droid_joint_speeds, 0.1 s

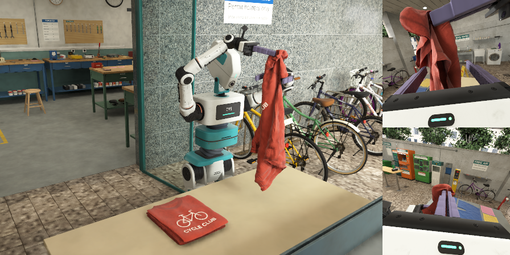R joints 154 27 -97 73 -88 61 41, 552 -98 1606, 95 26 -17, 27 -96 0, 5. L joints 124 23 -92 75 -29 22 -30, 560 -118 1482, 38 -93 0, -93 -38 0, 128. Torso joints 387. Base. Camera 1660 -1396 1741, -77 56 -30, 58 81 2

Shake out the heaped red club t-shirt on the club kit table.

[0.00, 0.00, 0.00, 0.00, 0.00, 0.00, 0.00, 1.00, 0.00, 0.01, 0.00, 0.01, 0.00, 0.00, 0.00, 0.31, 0.000, 0.000, 0.000, 0.00]
